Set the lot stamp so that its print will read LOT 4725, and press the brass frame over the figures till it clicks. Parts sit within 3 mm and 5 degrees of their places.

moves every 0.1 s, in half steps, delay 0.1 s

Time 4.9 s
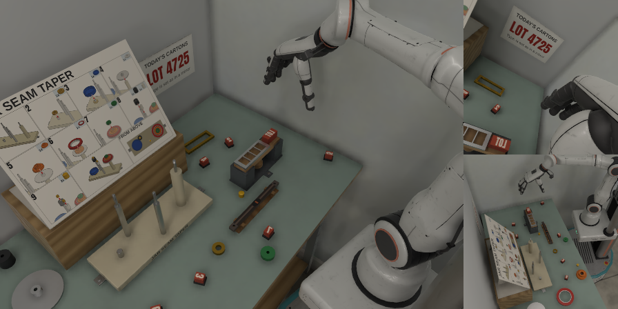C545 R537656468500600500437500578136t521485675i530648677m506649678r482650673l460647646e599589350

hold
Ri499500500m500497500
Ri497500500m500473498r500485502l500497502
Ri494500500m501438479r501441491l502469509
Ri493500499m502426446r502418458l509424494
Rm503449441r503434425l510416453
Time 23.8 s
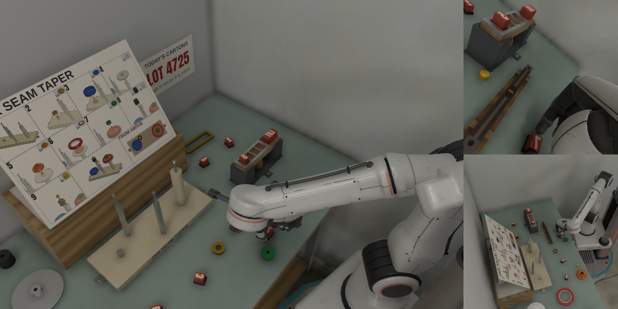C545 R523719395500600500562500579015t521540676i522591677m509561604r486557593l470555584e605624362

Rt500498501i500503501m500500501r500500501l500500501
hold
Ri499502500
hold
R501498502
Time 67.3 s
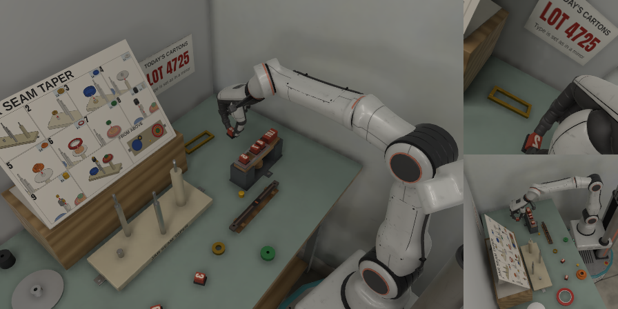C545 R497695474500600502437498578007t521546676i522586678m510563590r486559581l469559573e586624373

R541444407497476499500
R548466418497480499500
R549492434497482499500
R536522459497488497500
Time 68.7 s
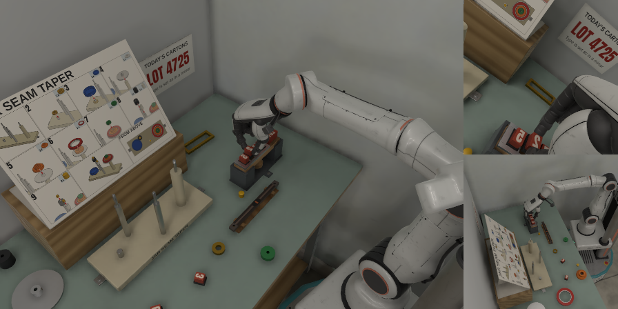C545 R510695451500600501423500564007t521546676i522586678m510563590r485560580l469559572e602624352

R504504500500506500500
R503508501
R502510499
R502510499
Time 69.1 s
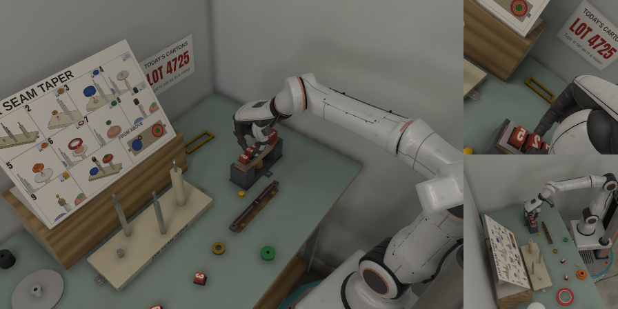C545 R510697451500600501425500566007t521546676i522586678m510563590r485560580l469559572e602624352

R502510499
R502508499
R500506500
hold
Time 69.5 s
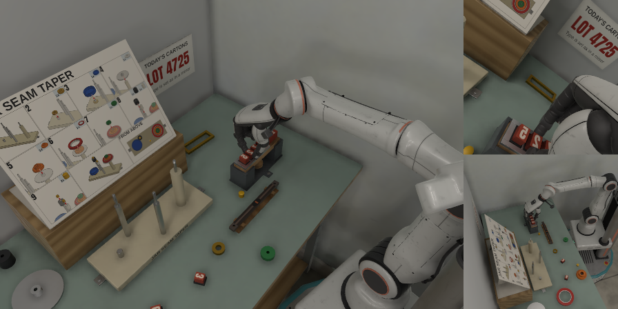C545 R510698451500600501425500566007t521546676i522586678m510563590r485560580l469559572e602624352

hold
R502500499
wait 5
Rt502512497i502490497m500501499r500501499
Rt501497502i499508503m500500502r500501500
Rt500470504i499530504m499501505r500499502l501499502
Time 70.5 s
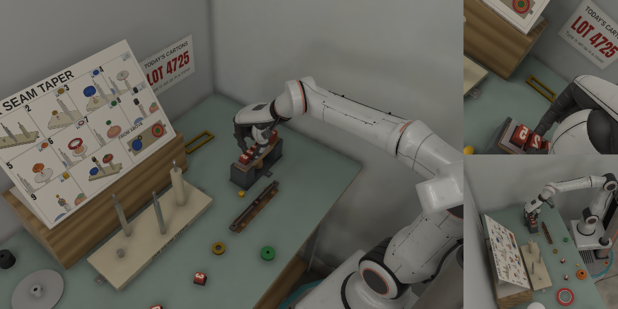C545 R510698451500600501425500566009t522546677i522588679m510564590r486561580l469559572e602624352

Rt498457503i498545502m499498513r500498505l502497504
Rt500451498i499541498m500499507r500498507l501497508
Ri501531494m500500508l501496507
Rt501482496m500500506l500499502
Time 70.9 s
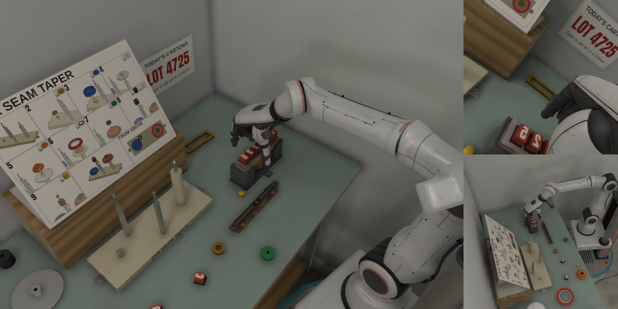C545 R510698451500600501425500566088t522492677i521640679m509562601r486558587l470555580e602624352

Rr500500503l501500503
Rl501500503
R501488502t500508501i500494502r500499506l501500504
R501468502t500514501i500489502r500499504
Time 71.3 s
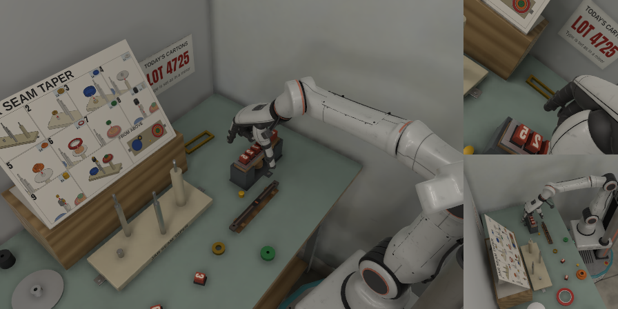C545 R510698451500600501425500566098t521485675i522648676m509562606r486558590l470555583e602624352

R495456504500502500500t500514501i500488501l500501501
R483452516t500511500i500489500
R461464535t499512500i499490500
R438480557500502500500t499512500i499489500
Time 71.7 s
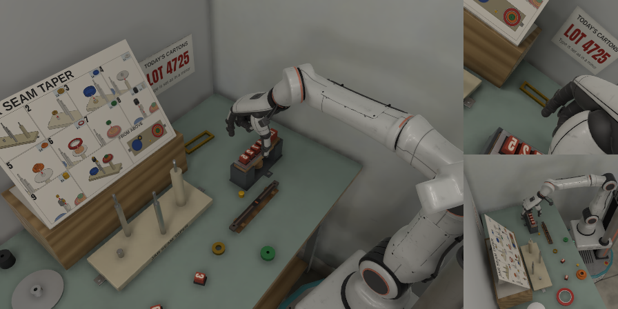C545 R506688455500600501425500566069t521505677i522630678m509562606r486557594l470556585e599623356

R421498572501502502500t500511500i500490500
R416512576501502502500t500510500i500490500
R415526579502504504500t500509496i500489497
R421538573t500508492i500489491
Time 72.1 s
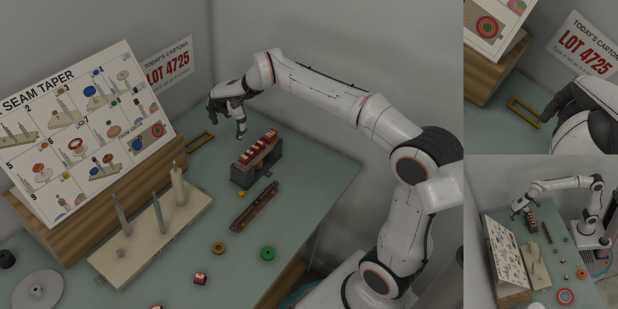C545 R488690471501600500427500568047t521520676i521615678m509562606r486557594l470556585e584625375

R423548573503502503500t501509485i501489483
R428558568503504503500t501506487i500496491
R435568560t501504491i501497491
R447572548504502505500t501506494i501494493
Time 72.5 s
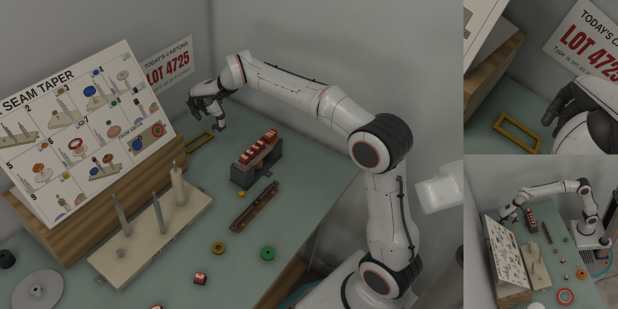C545 R472703486501600500428500569032t522529660i522604662m509562606r486557594l470556585e569632390

R468562530504502505500t500501497i501498496
R489548514t501499499
R499530503t500498500
R502512499
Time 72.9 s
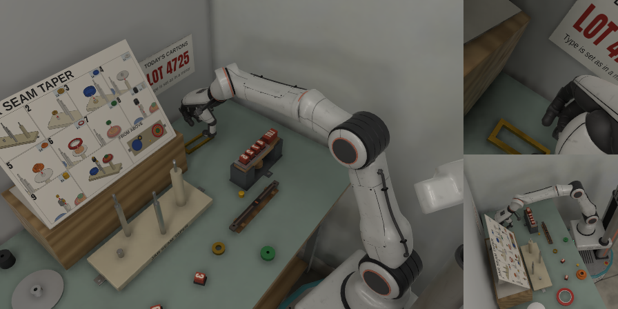C545 R468714490499600501428499570030t523531657i523602658m509562606r486557594l470556585e565635395

hold
hold
hold
hold
R498516496
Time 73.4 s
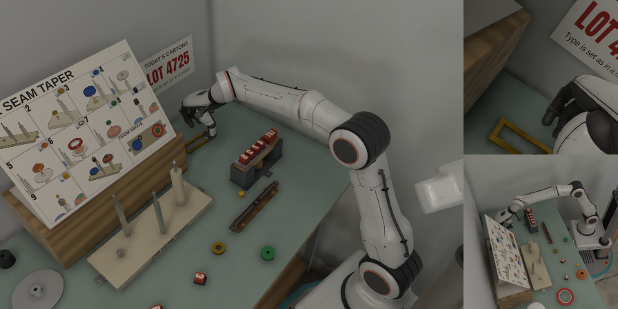C545 R468714490499600502428498570030t523531657i523602658m509562606r486557594l470556585e565635395

R494534496498500501500
R495546498
R497546499
R501536497
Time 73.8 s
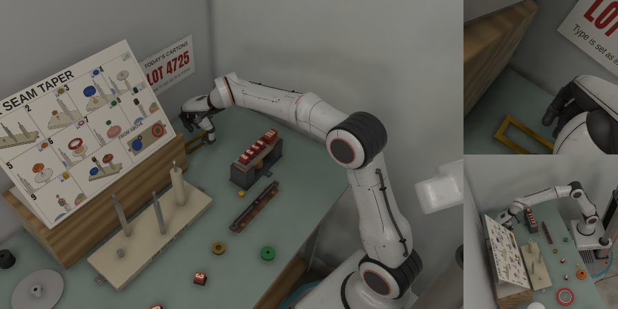C545 R466722490499600501428498570030t523531657i523602658m509562606r486557594l470556585e563636396

R502522499
R502506499
hold
hold
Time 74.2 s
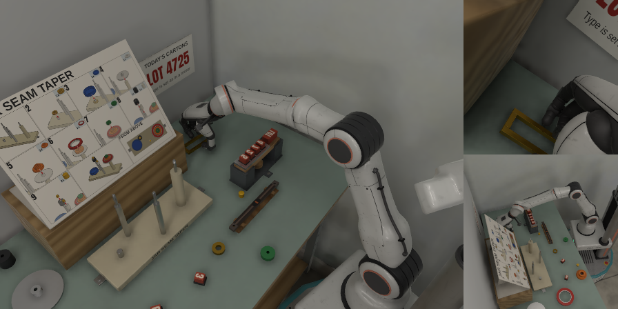C545 R466726490499600501428498570030t523531657i523602658m509562606r486557594l470556585e563636397

R502502499t501505498i501495498
R502504499
R502504499
Rt500499500i501496500
Ri500497499m500500499r500500499l500500499
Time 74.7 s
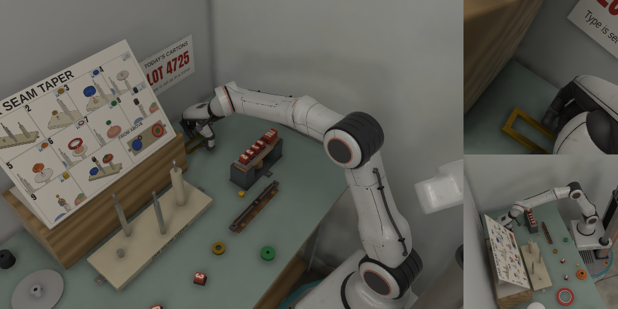C545 R466727490499600501428498570024t524535655i524598656m509562606r486557594l470556585e563636397

Rt500503500i501495498m500499495r500500496l501500496
Rt500506499i501494497r500500496
Rm500500495r500500496l501501496
Rt501508498i501493499m500500495r500500496l501501496
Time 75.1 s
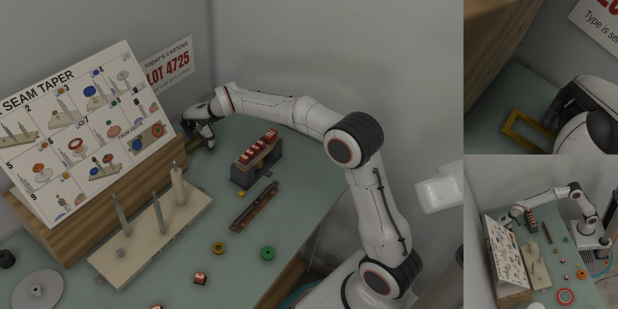C545 R466727489499600501428498570022t523534655i524595655m509561601r486557590l470556581e563636397

Rm500500496r500501496
R500490500m500500496r500501496l500501497
R502476499i501492498m500500496r500501496l500501497
R505452498m500500496r500501496l500501497
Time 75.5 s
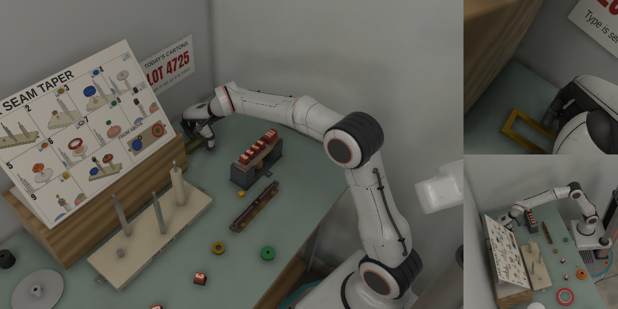C545 R466726489499600501428498570022t524535655i524595656m509562596r486558585l470557577e563636397

R514430492500498500500m500500496r499501497l500501497
R535416475
R556412459500496500500m500502498r499502498l500501498
R568416447500494500500
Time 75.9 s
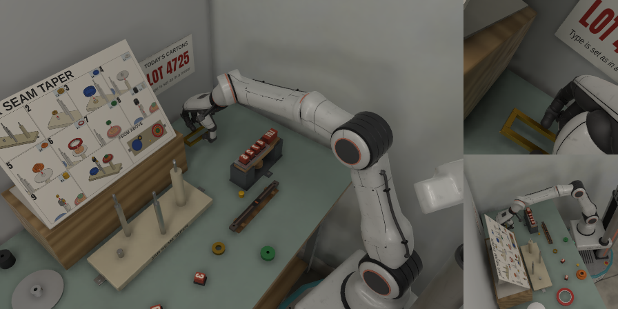C545 R471711486498600502428498569022t524535655i524595657m509562591r486559581l469559573e571631389

R576422441
R584430438499496498500
R585442437498496496500
R591456430497494497500
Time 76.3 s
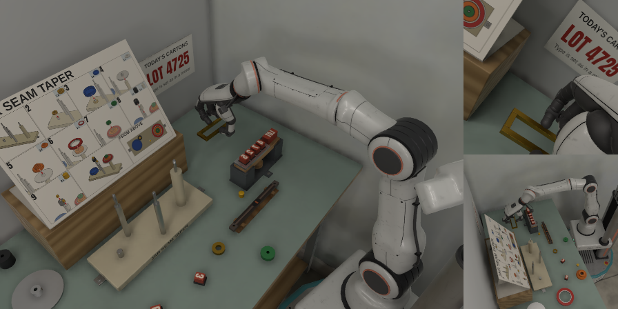C545 R485697475498600503426496567023t524535655i524595657m509564590r485560580l469559572e582625377

R592470427
R591488430497496497500
R580508439498496496500
R555528457
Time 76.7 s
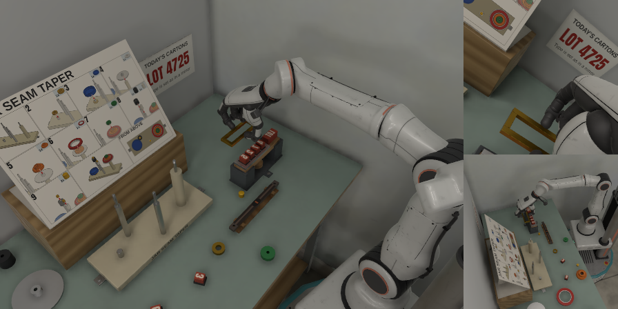C545 R507690459498600503423497564023t524535655i524595657m509564590r485560580l469559572e600624355

R529538478497498497500
R510534493
R504522498
R502508499
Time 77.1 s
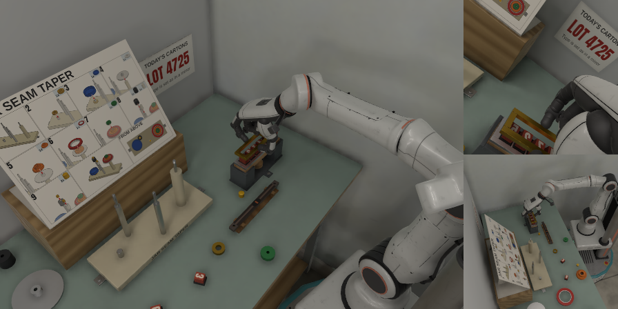C545 R513697454499600502423498563023t524535655i524595657m509564590r485560580l469559572e601624352

hold
hold
R500498500
hold
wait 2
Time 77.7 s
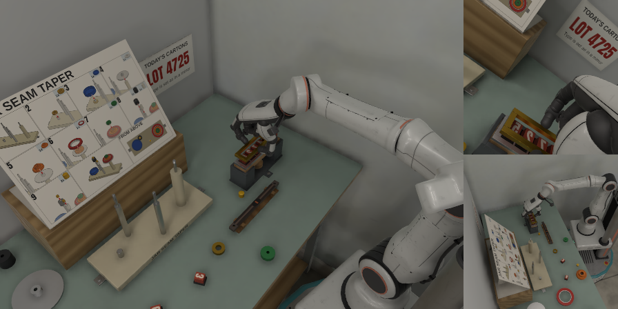C545 R513698454499600501423498563023t524535655i524595657m509564590r485560580l469559572e601624352

R501504502
R501508502500502500500
R501512502
R502510499
R502510499
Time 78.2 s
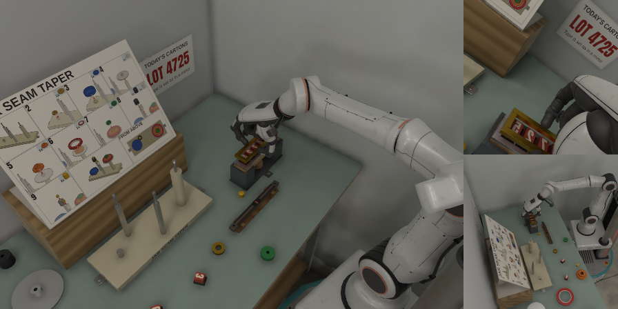C545 R513700454499600501423499564023t524535655i524595657m509564590r485560580l469559572e601624353

R502508499
R500510500
R500510500
R502512499
